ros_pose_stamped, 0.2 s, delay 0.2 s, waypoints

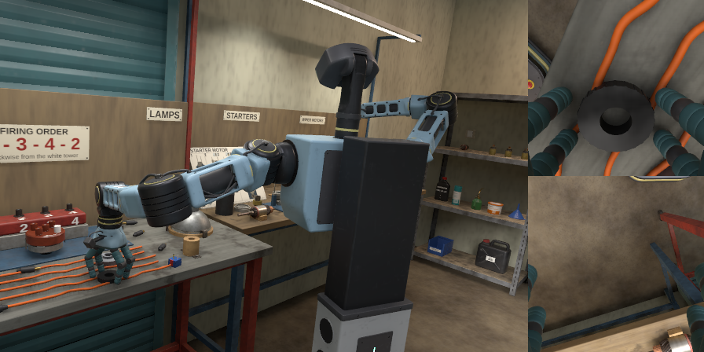R 394 -263 283, 0 0 -100, 0 100 0, 112, tips 19 -66 131, 19 66 131, -19 66 131, -19 -66 131. L 256 568 18, 0 0 -100, 65 76 0, 60, tips 19 36 131, 19 -40 132, -19 -39 131, -19 38 131. Base. Camera -813 641 507, 89 -42 -18, -41 -91 9
right_pose: {position: {x: 0.3936, y: -0.2634, z: 0.2829}, orientation: {x: -0.001, y: -1.000, z: 0.000, w: 0.001}}
right_gripper: {position: 0.1117}
right_thumb: {thumb_x: 0.0186, thumb_y: -0.0658, thumb_z: 0.1312}
right_index: {index_x: 0.0186, index_y: 0.0657, index_z: 0.1312}
right_middle: {middle_x: -0.0186, middle_y: 0.0657, middle_z: 0.1312}
right_ring: {ring_x: -0.0186, ring_y: -0.0657, ring_z: 0.1312}
left_pose: {position: {x: 0.2558, y: 0.5684, z: 0.0184}, orientation: {x: -0.349, y: -0.937, z: -0.001, w: 0.001}}
left_gripper: {position: 0.0602}
left_thumb: {thumb_x: 0.0186, thumb_y: 0.0364, thumb_z: 0.1313}
left_index: {index_x: 0.0186, index_y: -0.0400, index_z: 0.1316}
left_middle: {middle_x: -0.0186, middle_y: -0.0388, middle_z: 0.1313}
left_ring: {ring_x: -0.0186, ring_y: 0.0385, ring_z: 0.1313}
base: {forward: 0.0000, left: 0.0000, turn_left: 0.000}

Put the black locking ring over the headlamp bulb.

right_pose: {position: {x: 0.3932, y: -0.2637, z: 0.2830}, orientation: {x: -0.001, y: -1.000, z: 0.000, w: 0.000}}
left_pose: {position: {x: 0.2557, y: 0.5680, z: 0.0162}, orientation: {x: -0.351, y: -0.936, z: 0.000, w: 0.002}}
left_gripper: {position: 0.0273}
left_thumb: {thumb_x: 0.0186, thumb_y: 0.0243, thumb_z: 0.1313}
left_index: {index_x: 0.0186, index_y: -0.0254, index_z: 0.1317}
left_middle: {middle_x: -0.0186, middle_y: -0.0238, middle_z: 0.1314}
left_ring: {ring_x: -0.0186, ring_y: 0.0231, ring_z: 0.1314}
base: {forward: 0.0002, left: -0.0004, turn_left: 0.000}
